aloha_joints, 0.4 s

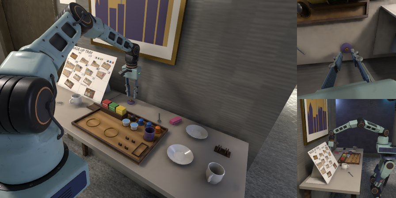R joints -38 66 -43 63 45 58 -15, 676 201 68, 12 2 -99, -18 98 0, 34. Torso joints 410. Base. Camera -70 -339 521, 77 43 -46, 53 -84 10
[-0.666, 1.152, -0.744, 1.100, 0.781, 1.020, -0.258, 0.25, 0.410, 0.000, 0.000, 0.000]

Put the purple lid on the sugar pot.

[-0.664, 1.155, -0.734, 1.110, 0.789, 0.998, -0.267, 0.25, 0.410, 0.000, 0.000, 0.000]
